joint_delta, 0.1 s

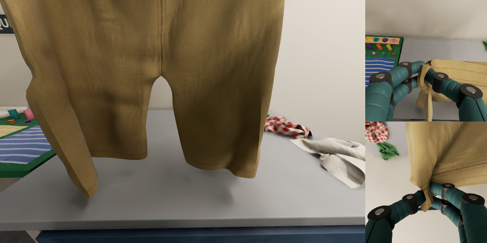R joints 142 67 -61 124 91 -103 -3, 426 -106 1262, 75 1 -66, 0 100 1, 0, tips 0 -7 142, 12 10 145, -12 10 145. L joints 144 85 -67 127 -86 95 -14, 431 190 1262, 75 0 -66, 1 -100 0, 0, tips 0 5 142, 12 -9 145, -12 -9 145. Torso joints 431. Base. Head 0 23. Camera 196 0 1002, 92 0 -39, 0 -100 0

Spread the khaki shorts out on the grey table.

R500500500500501499500500t500519489i500484493m500483492 L500500500500501501500501t500482490i500516492m500517492 B500500500
